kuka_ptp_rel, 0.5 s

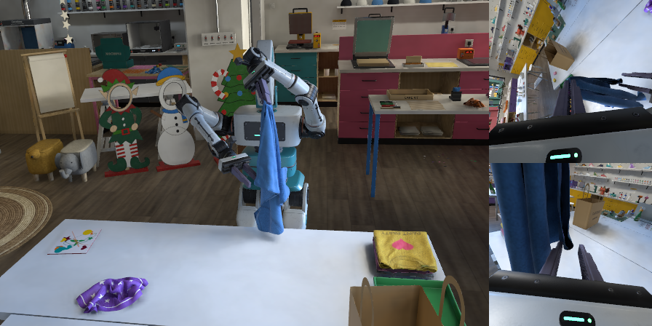R joints 126 19 -137 97 151 16 -22, 642 48 1026, 67 69 -28, 72 -70 0, 37. L joints 133 -1 -76 49 58 -109 6, 584 97 1331, 75 36 -55, -15 -73 -67, 3. Torso joints 254. Base. Camera 2229 408 1725, -91 -22 -35, -22 97 -4

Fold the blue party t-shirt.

R: PTP_REL {A1 -0.43, A2 -0.47, A3 0.16, A4 -0.70, A5 -0.02, A6 -0.09, A7 0.09}
L: GRIP(4.4)
